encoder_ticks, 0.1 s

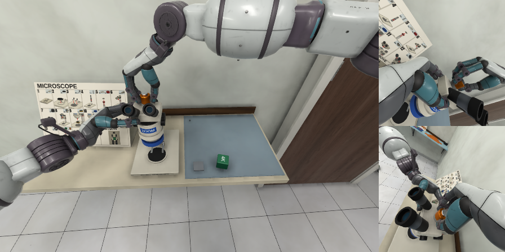R joints 131 27 -95 97 102 -52 -4, 712 121 1051, 0 -1 -100, 29 96 -1, 24, tips 20 33 153, 35 78 155, 8 76 154. L joints 59 69 -47 120 33 -1 129, 683 165 998, 16 -99 0, -98 -16 13, 74, tips 18 -20 156, 33 -111 157, 9 -118 154. Torso joints 398. Base. Head -3 43. Camera 231 -5 1355, 73 -4 -68, -5 -100 0
3537,2354,966,3156,3207,1452,2004,24,20,33,153,35,78,155,8,76,154,2719,2834,1514,3418,2425,2041,3515,74,18,-20,156,33,-111,157,9,-118,154,398,0,0,2048,2013,2534

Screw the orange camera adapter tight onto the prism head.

3594,2357,902,3213,3066,1492,2303,9,23,53,148,32,65,151,8,66,150,2712,2830,1523,3417,2423,2035,3514,60,20,-36,155,32,-100,158,9,-118,154,398,0,0,2048,2015,2535
